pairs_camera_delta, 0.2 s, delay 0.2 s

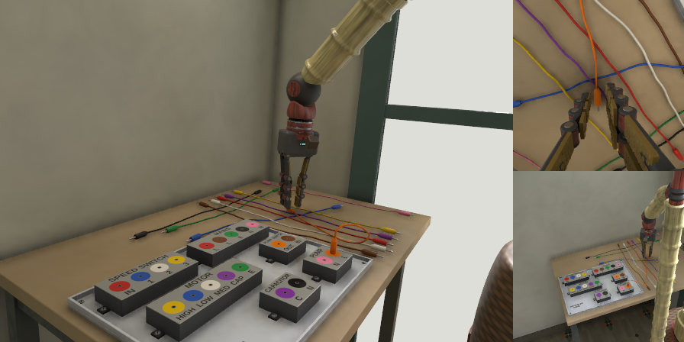R 92 72 961, -7 96 27, -94 2 -33, 22. Camera 316, 6 -97 -22

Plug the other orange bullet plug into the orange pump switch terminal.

position x=+3 y=+20 z=-1 rotation rx=-2.8 ry=-0.9 rz=-1.3
